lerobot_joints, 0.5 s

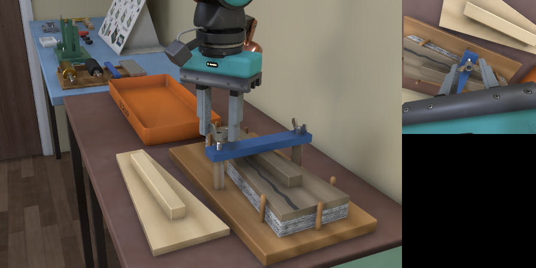R joints -19 -2 108 0 74 -24, 598 183 123, 0 0 -100, -68 74 0, 38. Camera 389 -408 389, 27 88 -40, 96 -29 0
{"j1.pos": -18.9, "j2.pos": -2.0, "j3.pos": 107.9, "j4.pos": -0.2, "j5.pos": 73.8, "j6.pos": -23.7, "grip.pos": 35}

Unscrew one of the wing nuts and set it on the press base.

{"j1.pos": -23.0, "j2.pos": -0.9, "j3.pos": 106.4, "j4.pos": -0.2, "j5.pos": 74.4, "j6.pos": -10.6, "grip.pos": 26}
